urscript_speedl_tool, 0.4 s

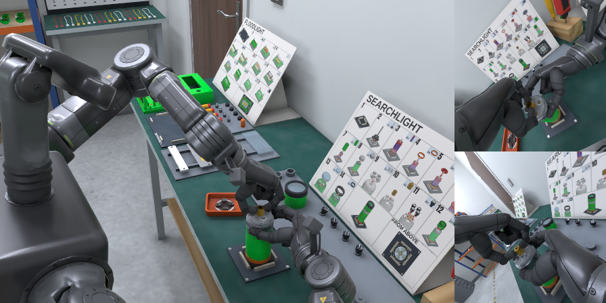R 71 620 709, -81 25 53, 55 0 83, 51, tips 16 15 124, 25 81 125, 7 80 125, -10 43 56, -22 41 51. L 66 597 717, -1 100 1, -94 -1 -33, 4, tips 18 -33 106, 18 -60 107, 7 -45 63, -10 -42 56, -22 -41 51. Base. Camera 1533, 0 53 85, 100 0 0

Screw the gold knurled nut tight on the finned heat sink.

speedl(in_tool([0.000, 0.000, 0.000, 0.00, 0.00, 0.00]), a=5) # right
rq_move(160) # right
set_thumb([0.000, 0.000, 0.000]) # right
set_index([0.000, 0.000, 0.000]) # right
set_middle([0.000, 0.000, 0.000]) # right
set_ring([0.000, 0.000, 0.000]) # right
set_little([0.000, 0.000, 0.000]) # right
speedl(in_tool([0.004, -0.002, 0.002, 0.00, -0.01, 1.75]), a=5) # left
rq_move(255) # left
set_thumb([0.000, 0.000, 0.000]) # left
set_index([0.000, 0.000, 0.000]) # left
set_middle([0.000, 0.000, 0.000]) # left
set_ring([0.000, 0.000, 0.000]) # left
set_little([0.000, 0.000, 0.000]) # left
set_base([0.000, 0.000, 0.000])
